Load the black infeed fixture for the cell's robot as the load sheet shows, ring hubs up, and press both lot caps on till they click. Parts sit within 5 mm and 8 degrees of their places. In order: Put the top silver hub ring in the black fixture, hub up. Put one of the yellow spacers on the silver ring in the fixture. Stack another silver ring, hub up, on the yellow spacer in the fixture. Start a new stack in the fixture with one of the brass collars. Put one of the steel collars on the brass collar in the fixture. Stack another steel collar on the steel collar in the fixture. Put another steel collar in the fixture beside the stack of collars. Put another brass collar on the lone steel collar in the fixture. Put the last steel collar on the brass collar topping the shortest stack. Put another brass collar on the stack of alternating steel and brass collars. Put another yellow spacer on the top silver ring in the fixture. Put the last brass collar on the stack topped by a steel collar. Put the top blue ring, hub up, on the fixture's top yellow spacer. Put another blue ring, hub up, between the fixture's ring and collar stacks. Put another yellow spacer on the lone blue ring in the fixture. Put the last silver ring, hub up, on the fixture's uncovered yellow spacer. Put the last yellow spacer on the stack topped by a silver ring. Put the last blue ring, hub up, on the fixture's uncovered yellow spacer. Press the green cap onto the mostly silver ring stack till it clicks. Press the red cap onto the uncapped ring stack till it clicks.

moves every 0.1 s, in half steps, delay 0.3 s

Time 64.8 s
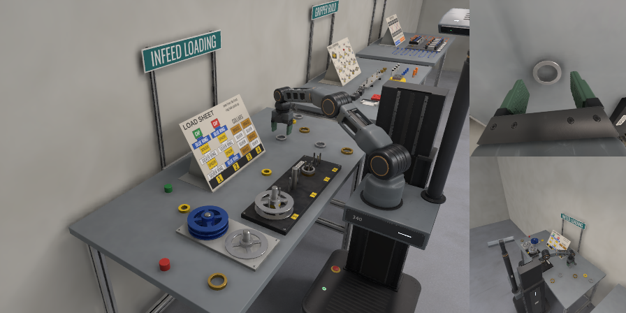C528 R555690676500600500582500443073e599629606

R500518500
R500536500
R500548500
R500542500
R502524500
R500508500
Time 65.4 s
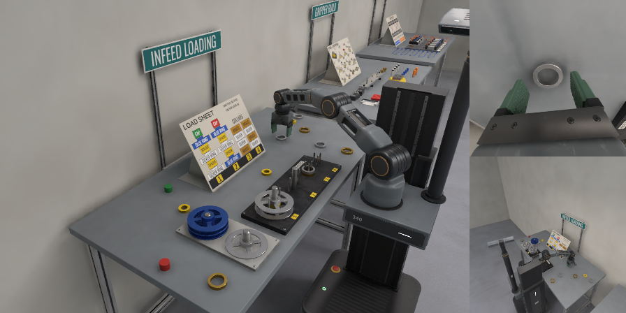C528 R555694676500600500582500443073e599630606

hold
R500500500500500500469
hold
hold
hold
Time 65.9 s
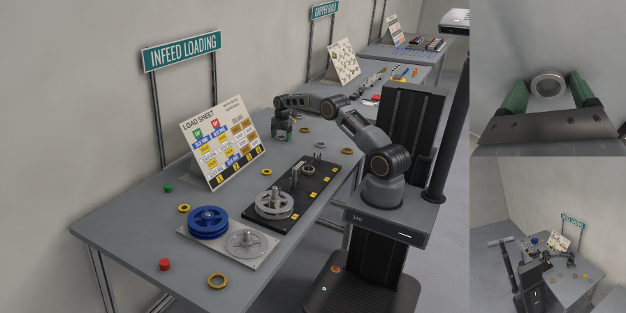C528 R554700676500600500582500443073e599632607

hold
hold
hold
hold
R502470490
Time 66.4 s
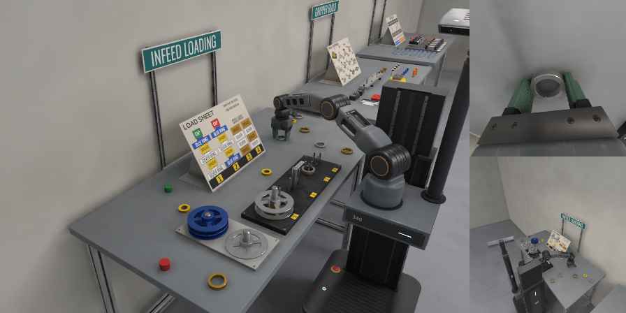C528 R555699676500600500582500443055e599632607

R503444474
R510440437
R516460401
R522470380
R523472374
R524474372
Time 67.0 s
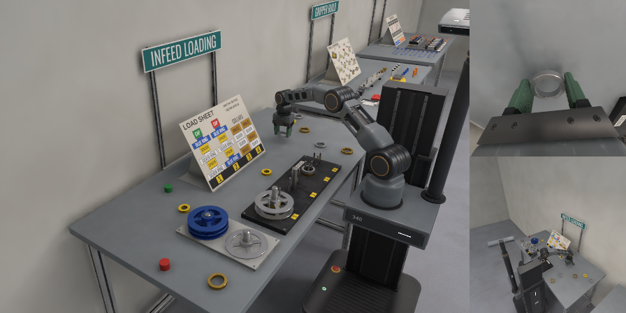C528 R556691667500600500582500443055e601622602

R522474372
R522476372
R522476372
R522476372
R522476372
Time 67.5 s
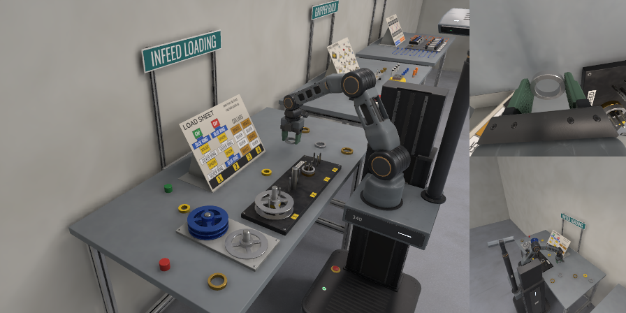C528 R562684634500600501582501443055e610598580

R522480372
R521484374
R519488386
R516490403
R511494431
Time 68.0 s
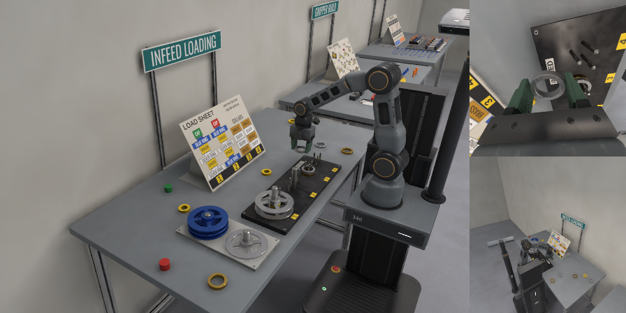C528 R568679601500600501582501443055e623587558

R506498454
R502500476
R499498492
hold
hold
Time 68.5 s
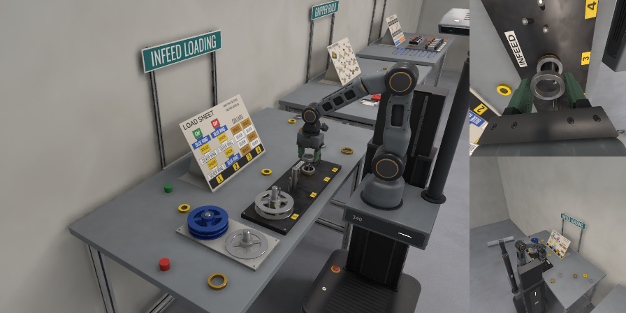C528 R571678582500600500582500443055e634585548

hold
R502510500
R506522501
R504530501
R502534500
R500538500
R500538500
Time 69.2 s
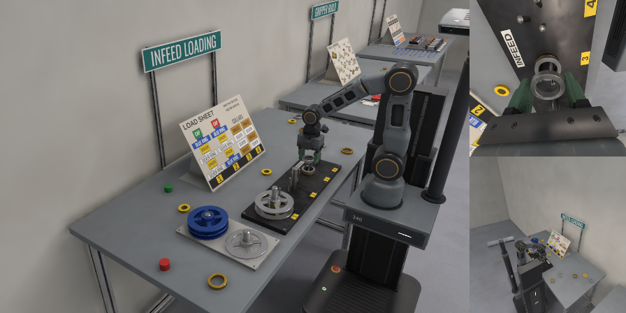C528 R572680581500600500582500443055e634585548

R500524500
R500508500
hold
hold
R500500500500500500511
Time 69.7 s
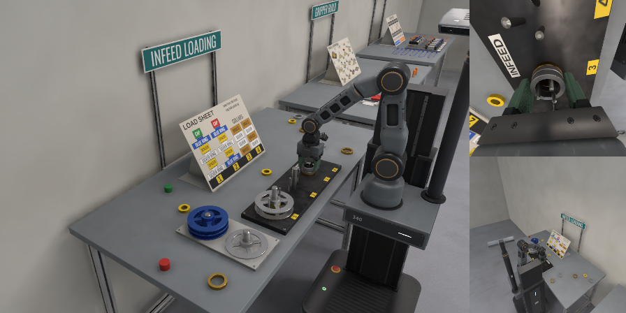C528 R572689582500600500582500443055e629585551

hold
hold
hold
hold
hold
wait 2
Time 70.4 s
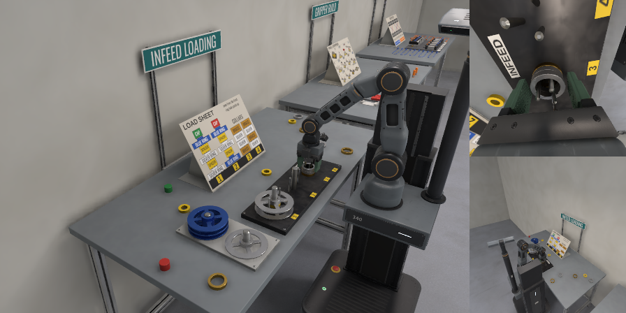C528 R572689582500600500582500443066e629585551

R502470502
R504436511
R513416539
R523418565
R525428576
R524442568
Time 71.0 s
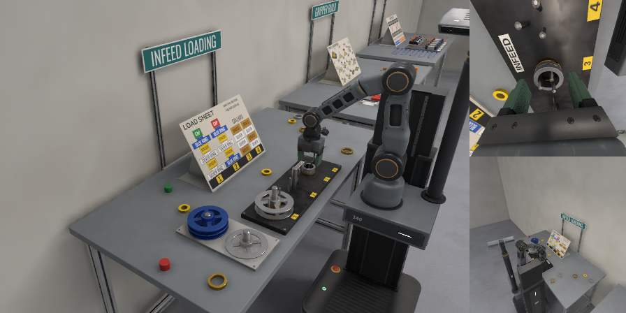C528 R573681583500600500582500443066e633585549

R519460550
R512474533
R505488515
hold
hold
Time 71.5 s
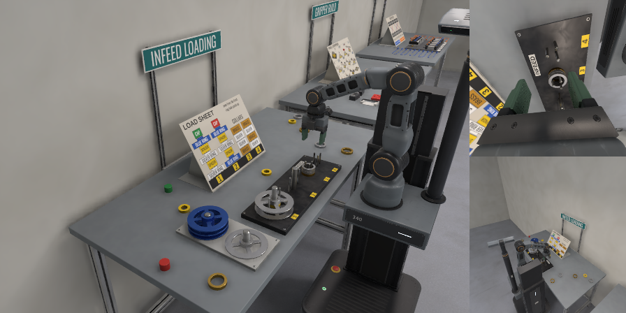C528 R578665599500600500582500443066e637585547

R500500500 B499500500
B491500500
B476500500
B460500500
B450500500
